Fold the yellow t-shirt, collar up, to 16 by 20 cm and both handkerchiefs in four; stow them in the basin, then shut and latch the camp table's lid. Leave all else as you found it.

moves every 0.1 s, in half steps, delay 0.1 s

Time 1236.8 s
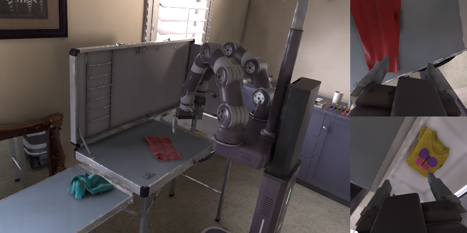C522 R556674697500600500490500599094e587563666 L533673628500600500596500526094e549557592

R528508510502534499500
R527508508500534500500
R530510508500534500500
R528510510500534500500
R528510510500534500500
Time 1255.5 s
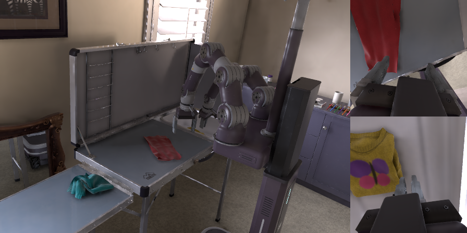C522 R570703734494598519558488581036e593591687 L533673628500600500596500526094e549557592

R502426460491500497523
R500436447487500495500
R497440436484500494522
R493444427484500494500
R490452419484500494513
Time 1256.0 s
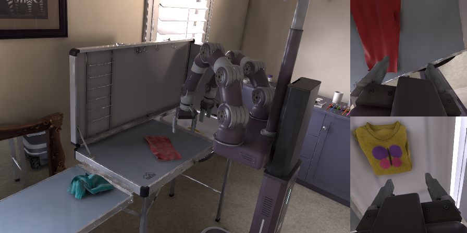C522 R569686720497600508558495582081e593574679 L533673628500600500596500526094e549557592

R491464426487500495500
R494474441489500498500
R495486465
hold
hold
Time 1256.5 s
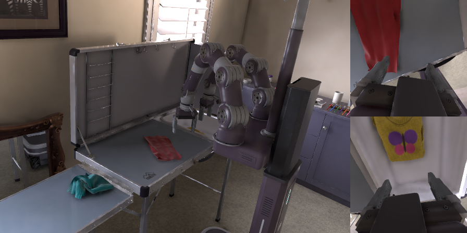C522 R568680707499600501558499582094e592568673 L533673628500600500596500526094e549557592

R501498497499500498500
hold
hold
R499502523504500502488
R497508548508500504465
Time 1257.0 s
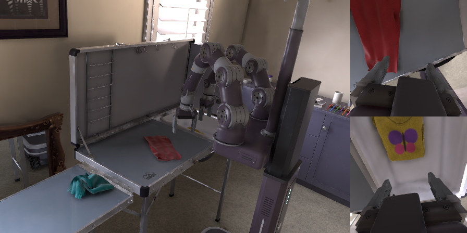C522 R567681709500600501558499582083e592569674 L533673628500600501596500526094e549557592

R494518572511500505500
R490528584512500506477
R487536587515500507500
R482538580517500508478
R479542572517500508500
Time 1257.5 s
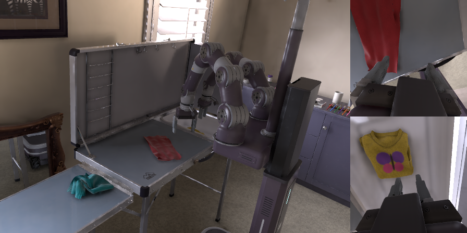C522 R564689731494599512558494581014e592582683 L533673628500600501596500526094e549557592

R478546564516500509486
R474552557515500507500
R469554550512500506500
R466560543508500504500
R467568537
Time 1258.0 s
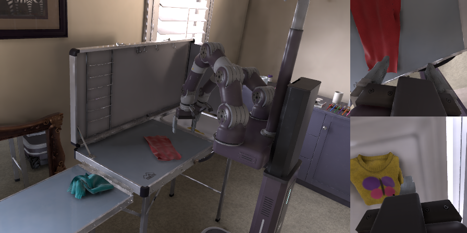C522 R557704747489597521558489581000e590603689 L533673628500600501596500526094e549557592

R473562528
R478548518
R488524508
R496506501
hold
